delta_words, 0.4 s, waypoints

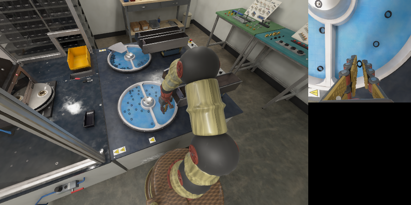R 83 833 515, 0 100 1, 89 -1 46, 12. Base. Camera 902, 0 81 58, 100 0 0

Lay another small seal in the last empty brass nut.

R right 60 down 2 near 73 tipnear 1 ccw 5 close 2 B500500500
